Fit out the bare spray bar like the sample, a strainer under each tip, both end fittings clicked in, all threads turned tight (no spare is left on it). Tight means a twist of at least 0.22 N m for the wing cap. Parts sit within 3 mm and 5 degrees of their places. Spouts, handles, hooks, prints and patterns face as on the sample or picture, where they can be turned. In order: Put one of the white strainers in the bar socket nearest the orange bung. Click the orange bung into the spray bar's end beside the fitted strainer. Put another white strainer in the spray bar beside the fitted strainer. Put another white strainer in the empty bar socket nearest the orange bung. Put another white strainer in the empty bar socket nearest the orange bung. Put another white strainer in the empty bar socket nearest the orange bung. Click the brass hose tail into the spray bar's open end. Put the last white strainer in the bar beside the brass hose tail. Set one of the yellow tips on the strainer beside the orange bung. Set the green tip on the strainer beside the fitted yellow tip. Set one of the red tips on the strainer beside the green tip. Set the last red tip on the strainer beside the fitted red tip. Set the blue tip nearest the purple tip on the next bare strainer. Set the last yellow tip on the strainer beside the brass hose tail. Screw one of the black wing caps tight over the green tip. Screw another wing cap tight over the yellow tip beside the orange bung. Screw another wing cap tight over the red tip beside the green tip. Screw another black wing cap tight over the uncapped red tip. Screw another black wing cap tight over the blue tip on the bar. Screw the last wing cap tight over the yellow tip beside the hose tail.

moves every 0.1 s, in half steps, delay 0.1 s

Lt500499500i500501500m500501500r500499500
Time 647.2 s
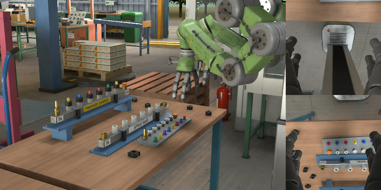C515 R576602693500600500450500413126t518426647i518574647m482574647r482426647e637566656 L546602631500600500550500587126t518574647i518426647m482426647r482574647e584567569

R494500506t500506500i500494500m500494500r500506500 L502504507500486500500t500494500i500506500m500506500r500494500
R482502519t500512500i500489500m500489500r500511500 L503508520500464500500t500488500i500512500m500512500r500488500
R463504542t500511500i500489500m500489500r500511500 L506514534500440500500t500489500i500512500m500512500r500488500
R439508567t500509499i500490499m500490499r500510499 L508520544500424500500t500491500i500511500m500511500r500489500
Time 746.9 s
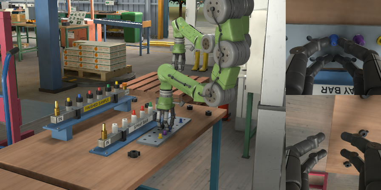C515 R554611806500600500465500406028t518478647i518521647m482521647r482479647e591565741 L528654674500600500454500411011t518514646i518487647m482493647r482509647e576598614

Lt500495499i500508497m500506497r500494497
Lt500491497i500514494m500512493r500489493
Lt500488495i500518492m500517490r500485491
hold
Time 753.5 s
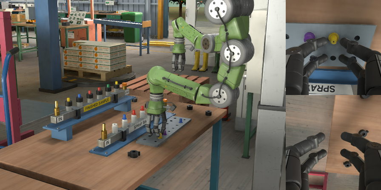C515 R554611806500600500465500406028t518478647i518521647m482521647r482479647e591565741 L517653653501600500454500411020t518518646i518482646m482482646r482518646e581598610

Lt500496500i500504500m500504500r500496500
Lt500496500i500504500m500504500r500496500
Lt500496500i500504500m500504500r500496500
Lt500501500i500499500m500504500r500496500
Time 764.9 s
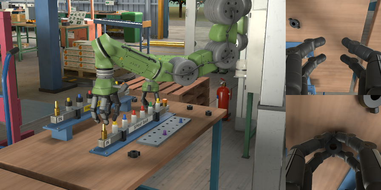C515 R512656763500600500598500480005t519490646i518511646m482511646r482489646e578579724 L470610573500600500450500413028t518522647i518478646m482478647r482522647e538573599

R500482497
R502470489500496500500
R500454463502480499500
R501442434502466499500
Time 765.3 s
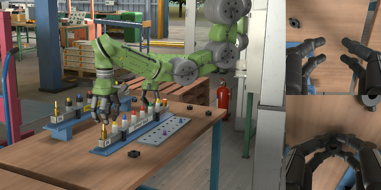C515 R512653762500600500598500481005t519490646i518511646m482511646r482489646e579579724 L470610573500600500450500413028t518522647i518478646m482478647r482522647e538573599

R500432413500454500500
R499428401499450498500
R498428397499448498500
R499430396499446498500
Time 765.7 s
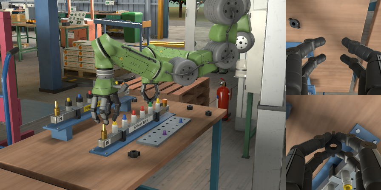C515 R511638742500600501599500515005t519490646i518511646m482511646r482489646e585575715 L470610573500600500450500413028t518522647i518478646m482478647r482522647e538573599

R501440392497444500500
R501452387497442500500
R502470389499444498500 L503498500
R502484399499448498500
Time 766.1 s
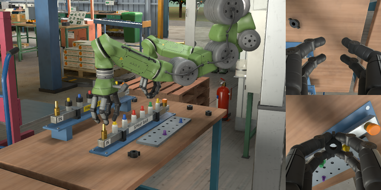C515 R511626719499600501585500553005t519490646i518511646m482511645r482489646e588571708 L470611573500600500450500413028t518522647i518478646m482478647r482522647e538573599

R502496426499460498500
R502500456497476500500
R503500480498490501500
R504500495498496501500
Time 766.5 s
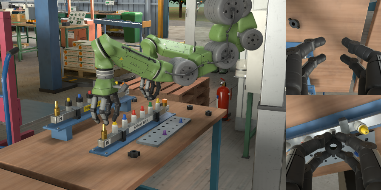C515 R511625706500600501570499572005t519490646i518511646m482511645r482489646e588570706 L470611573500600500450500413028t518522647i518478646m482478647r482522647e538573599

hold
hold
hold
hold
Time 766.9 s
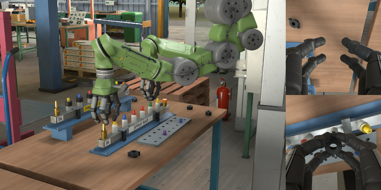C515 R511625705500600500568500573005t519490646i518511646m482511645r482489646e588570706 L470611573500600500450500413028t518522647i518478646m482478647r482522647e538573599

R501500502
hold
R501500502
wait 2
R504506502
R505516504
R505524504
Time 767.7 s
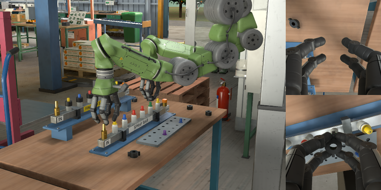C515 R511626705500600500568500573005t519490646i518511646m482511645r482489646e588571706 L470611573500600500450500413028t518522647i518478646m482478647r482522647e538573599

R504526502
R503528500
R503528500
R503520500
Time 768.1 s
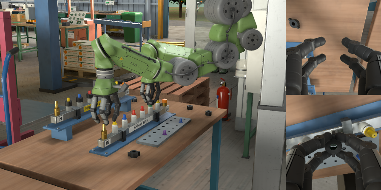C515 R511632706500600500568500573005t519490646i518511646m482511645r482489646e588573706 L470611573500600500450500413028t518522647i518478646m482478647r482522647e538573599

R503510500
R503506500
R504506502
R504506502
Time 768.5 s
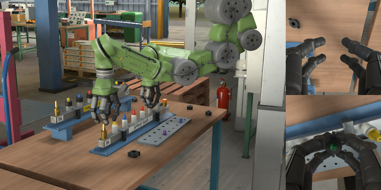C515 R511635706500600500568500573003t519491646i518510646m482511645r482490646e589575706 L470611573500600500450500413028t518522647i518478646m482478647r482522647e538573599

R503506500
R503504500500508500500
R503504500500516500500
R503504500500518500500
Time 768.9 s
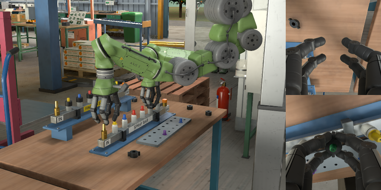C515 R511636706500600500570500572003t520492645i518511646m482511645r482490645e589575706 L470611573500600500450500413028t518522647i518478646m482478647r482522647e538573599

R503504500500518500500
R503504500499518498500
R503504500499526498500
R503504500500558500500
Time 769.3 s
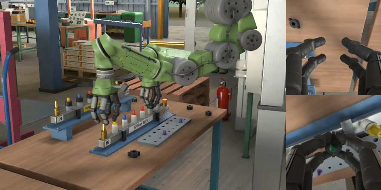C515 R511636706500600500580500560003t520492645i518511646m482511645r482490645e588575706 L470611573500600500450500413028t518522647i518478646m482478647r482522647e538573599

R502504499500592500500
R502504499498610501500
R502504499498614501500
R502504499499614498500
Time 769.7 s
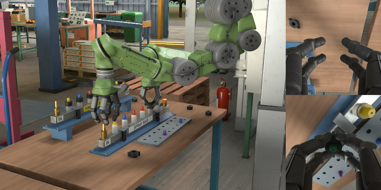C515 R511636706499600500600501500003t520492645i518511646m482511645r482490645e589579706 L470610573500600500450500413028t518522647i518478646m482478647r482522647e538573599

R502504499499612498500
R502504499500614500500
R502504499498614501500
R502504499498614501500
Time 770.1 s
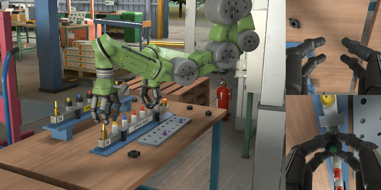C515 R511636706500600501576501435003t520492645i518511646m482511645r482490645e588581706 L470611573500600500450500413028t518522647i518478646m482478647r482522647e538573599

R502504499497614500500
R502504499499614498500
R502504499499614498500
R502504499498614501500
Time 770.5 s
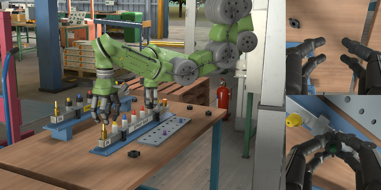C515 R511636706500600500504500400003t520492645i518510646m482510645r482490645e587584706 L470610573500600500450500413028t518522647i518478646m482478647r482522647e538573599

R502504499498614501500
R502504499500614500500
R502504499500614500500
R503504500498614501500
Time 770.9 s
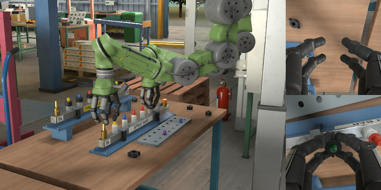C515 R511636706500600500430500429003t520491646i518510646m482510645r482490646e587587706 L470610573500600500450500413028t518522647i518478646m482478647r482522647e538573599

R502504499498614501500
R502504499498614501500
R502502499500610500500
R502502499499592498500
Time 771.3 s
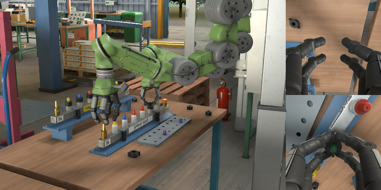C515 R511636706500600500400500503003t520491646i518510646m482510645r482489646e587590706 L470610573500600500450500413028t518522647i518478646m482478647r482522647e538573599

R502502499498568501500
R502502499498536501500
R502502499500514500500
hold
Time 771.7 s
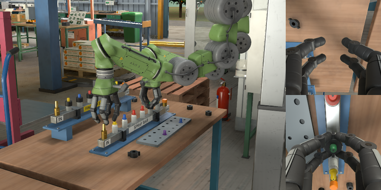C515 R511636706500600500413500550003t520491646i518510646m482510645r482490646e586591706 L470610573500600500450500413028t518522647i518478646m482478647r482522647e538573599

hold
Rt499506497i500489495m500490496r500511496
R502500499t500502499i500496499m500496499r500504499
R502498499t500499500i500501500m500501500r500499500
R502496499500498500500t500499500i500501500m500501500r500499500
R502486499500488500500t500498500i500501500m500501500r500499500
R502474499500474500500t500498500i500502500m500502500r500498500
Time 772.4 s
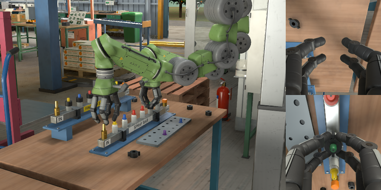C515 R511636706500600500413500550007t520490646i518512646m482512646r482488646e586591706 L470611573500600500450500413028t518522647i518478646m482478647r482522647e538573599

R502468499498446501500t499498500m500502499
R504474499500418500500i500501499r500500499
R504486502500398500500t499498500i500501500m500501500r500499500
R501494502500386500500t499497500i500501500m500501501
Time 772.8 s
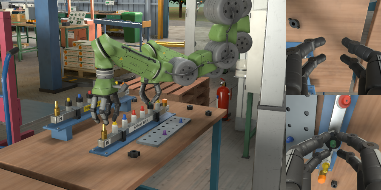C515 R511630705500600500400500507011t519487646i518514646m482514645r482486646e586588706 L470611573500600500450500413028t518522647i518478646m482478647r482522647e538573599

R501500502500378500500i500502500
R503500500500378500500t500498501i500502501m500501501r500499501
R503500500500378500500
R503498500501378502500r500499500
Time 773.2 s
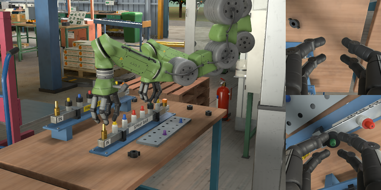C515 R511630705500600500423500436015t519485646i518515646m482515646r482485646e586586706 L470611573500600500450500413028t518522647i518478646m482478647r482522647e538573599

R503498500501378502500
R501498502500378500500
R501500502502378499500
R501500502500378500500
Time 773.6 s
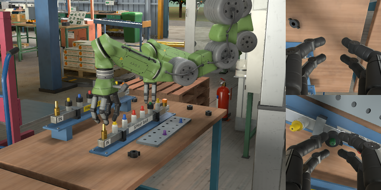C515 R511630705500600500512500401017t519484647i518516647m482516647r482484646e587582706 L470611573500600500450500413028t518522647i518478646m482478647r482522647e538573599

R503498500500378500500
R504498502501380502500
R503498500501378502500
R503500500500378500500
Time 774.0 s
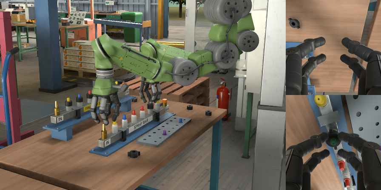C515 R511630705500600500584500446016t519484647i518516647m482516647r482484646e588579706 L470611573500600500450500413028t518522647i518478646m482478647r482522647e538573599

R503498500500378500500
R502500503500378500500
R501500502500380500500
R501498502500382500500
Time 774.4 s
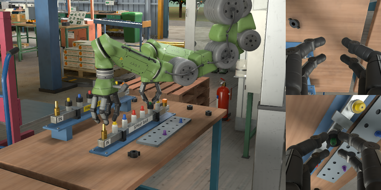C515 R511630705500600500598500521016t519484647i518516647m482516647r482484646e588576706 L470611573500600500450500413028t518522647i518478646m482478647r482522647e538573599

R503498500501396502500
R504504502500418500500
R503520500498452501500e503486500 Le498502501
R503534500
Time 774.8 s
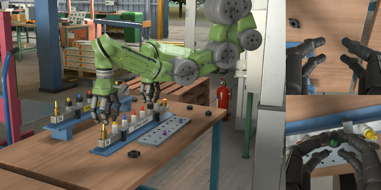C515 R511631705500600500554500584016t519484647i518516647m482516647r482484646e588572706 L470611573500600500450500413028t518522647i518478646m482478647r482522647e538573599

R503528500
hold
hold
hold
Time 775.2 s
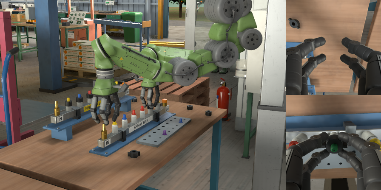C515 R511636705500600500551500586017t519484647i518516647m482516647r482484646e588573706 L470611573500600500450500413028t518522647i518478646m482478647r482522647e538573599

R503502500500522500500
R503506500500548500500
R501504502500574500500
R501502502500594500500i500499499
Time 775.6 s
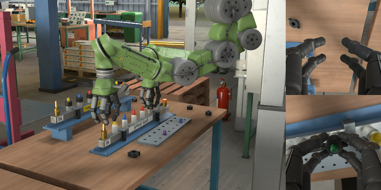C515 R511637705500600500569500572017t519484647i518516647m482516647r482484646e588574706 L470611573500600500450500413028t518522647i518478646m482478647r482522647e538573599

R503500500500606500500
R503500500500608500500
R503498500500608500500
R503498500500608500500
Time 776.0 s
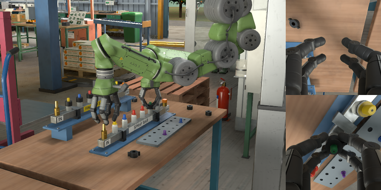C515 R511637706500600500600500504016t519484647i518516646m482516647r482484646e588577706 L470611573500600500450500413028t518522647i518478646m482478647r482522647e538573599

R503498500498608501500
R503498500498608501500i500500501
R503498500500608500500
R502498499500608500500
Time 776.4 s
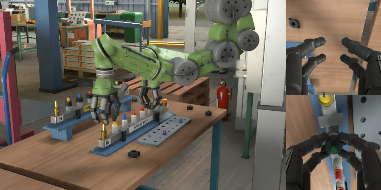C515 R511637706500600500574500433015t519484647i518515646m482516647r482484646e588580706 L470611573500600500450500413028t518522647i518478646m482478647r482522647e538573599

R502500499500608500500i500501500
R501500502500610500500
R503500500499610498500
R503498500498608501500i500502500
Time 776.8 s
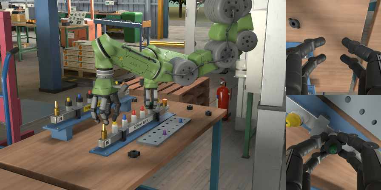C515 R511637705500600500504500400015t519484647i518515646m482516647r482484646e588583706 L470611573500600500450500413028t518522647i518478646m482478647r482522647e538573599

R503498500500608500500
R501500502500608500500
R503500500500608500500i500502501
R503500500498608501500
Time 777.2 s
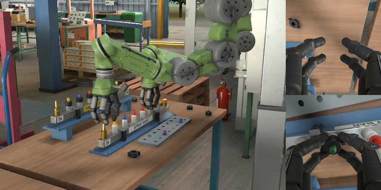C515 R511637705500600500425500433016t519484647i518516646m482516647r482484646e587587706 L470611573500600500450500413028t518522647i518478646m482478647r482522647e538573599

R503500500498608501500
R503500500500608500500i500499500e497504500 Le498502501
R503498500500608500500
R503498500498604501500r500500501
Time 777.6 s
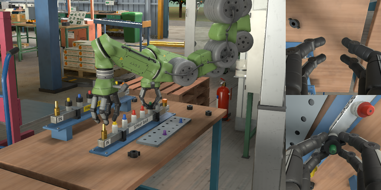C515 R511637705500600500400500496017t519484647i518517647m482516647r482484646e587588706 L470611573500600500450500413028t518522647i518478646m482478647r482522647e538573599

R503500500498586501500
R503500500500562500500
R503500500500534500500
hold
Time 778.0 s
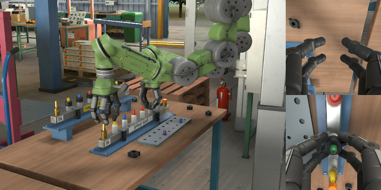C515 R511637705500600500413500549016t519484647i518516647m482516647r482485647e587590706 L470611573500600500450500413028t518522647i518478646m482478647r482522647e538573599

Rr500499500
R503498500500500500500
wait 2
R503484500500472500500r500499500
R503470500500442500500
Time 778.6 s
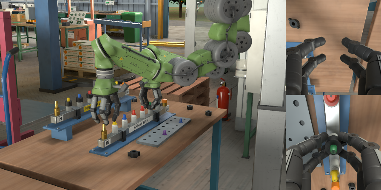C515 R511637705500600500414500551016t519484647i518516647m482516647r482485647e587590706 L470611573500600500450500413028t518522647i518478646m482478647r482522647e538573599

R503468500500412500500
R501476502500392500500
R501484502500380500500
R501494502500378500500
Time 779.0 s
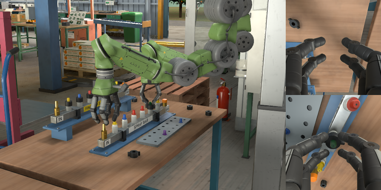C515 R511631705500600500401500484016t519484647i518516647m482516647r482484647e586586706 L470611573500600500450500413028t518522647i518478646m482478647r482522647e538573599

R503500500500378500500
R501500502500378500500
R503498500500378500500
R504498502501378502500
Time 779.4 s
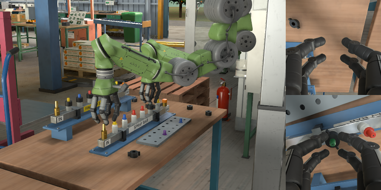C515 R511631705500600500440500420016t519484647i518516647m482516647r482484647e587583706 L470611573500600500450500413028t518522647i518478646m482478647r482522647e538573599

R503498500501378502500
R503500500500378500500
R503500500500378500500
R504500502500378500500
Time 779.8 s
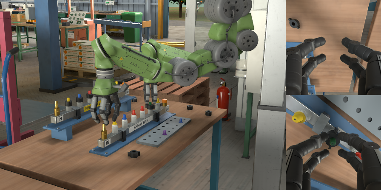C515 R511631705500600500524500403016t519484647i518516647m482516647r482484647e587580706 L470611573500600500450500413028t518522647i518478646m482478647r482522647e538573599

R501498502501378502500
R503498500501378502500
R503498500501378502500
R504500502500378500500
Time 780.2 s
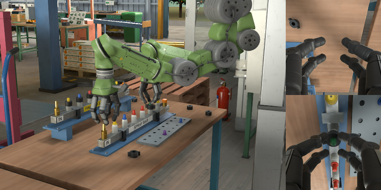C515 R511630705500600500595500468016t519484647i518516647m482516647r482484647e588577706 L470611573500600500450500413028t518522647i518478646m482478647r482522647e538573599

R501500502500376500500
R501498502501378502500
R503498500501378502500
R503498500500380500500
